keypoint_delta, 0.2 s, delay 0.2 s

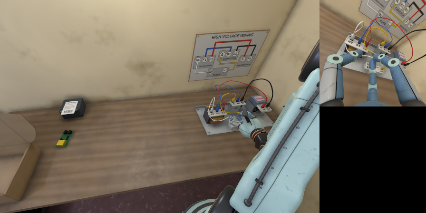R 396 560 483, -1 37 93, 100 -6 3, 19, tips 0 -36 146, 7 4 147, -7 4 147. Base. Head -33 45. Camera 742, 0 71 70, 100 0 0

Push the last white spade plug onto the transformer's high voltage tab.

R539484472505500500496500500t500500500i500500500m501500500 B500500500 E501500
